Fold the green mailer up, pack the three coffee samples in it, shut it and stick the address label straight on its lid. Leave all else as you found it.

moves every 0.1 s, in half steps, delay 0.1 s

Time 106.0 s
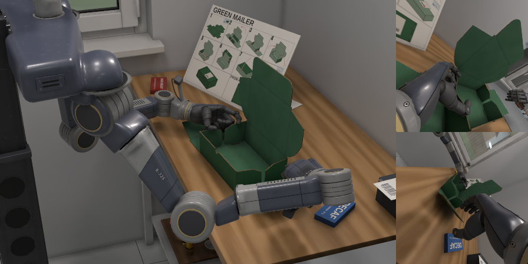C530 R561720549515585550449463578056t515513624i521585625m504585625r488584621l472586609e498699507 L522724647546511412412499453046t515497615i515416617m506456574r490460566l479461560e413722634

R505564496510494514500
R498556506509494511500
R492538519509496509500
R487520528505498506500t500499500i500501500m500501500l500501500 Lt490503499
R487498532505498503500
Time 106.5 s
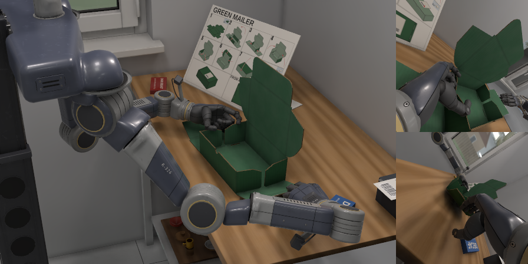C530 R561732551504582558450452572058t515511624i521584625m504584625r488584621l472586609e502697510 L522724647546511412412499453046t515497615i515416616m506456574r490460566l479461560e413722634

R486478534508498503500t500497500i500503500m500502500r500502500l500503500
R486466534509496504500m500502500 Li497499499
R484462536513496507500r500502500
R484464540513496509500
R482472546515494510500
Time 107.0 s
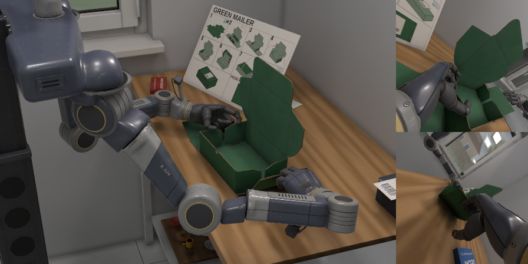C530 R557725560498576565450443566063t515508624i521586625m504585625r488586621l472589609e500700513 L522724647546511412412499453046t515497615i515415616m506456574r490460566l479461560e413722634

R480486552516494512500m500501500
R478500555517494514500 Li497500500
R476510554518494516500m499502500e501508523
R478512551518494516500e502504521
R485510531510496510500 Li498499501
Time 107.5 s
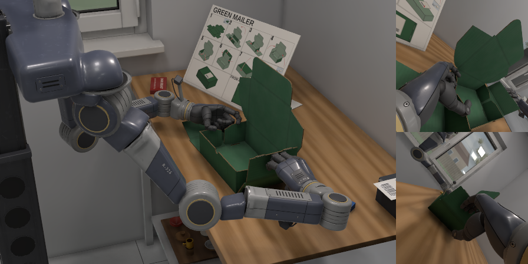C530 R551723574485564575455427552064t515508624i521586625m504587625r488586621l472589609e500702520 L522724647546511412412499453046t515497615i515416616m506456574r490460566l479461560e413722634

R493504513
R498500503500500500500m500499500
R499500502i501500500
R496502502m501499500
R483512513499500502500
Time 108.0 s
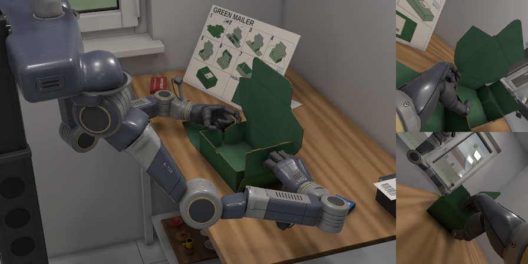C530 R549724577482561577457424549063t515508624i521586625m503587625r488586621l472589609e500702521 L522724647546511412412499453046t515497615i515416617m506456574r490460566l479461560e413722634

R469520522497500505500t500501500i500499500r500499500l500499500 Lt489502498
R468510531495500504500m500499500
R473496537493502500500t500503500i500498500m500497500r500498500l500497500
R477488542486504495500t500506500i500497500m500498500r500498500 Li498498499
R477486545481504492500t500513499i500494500m500497500r500497500l500498500
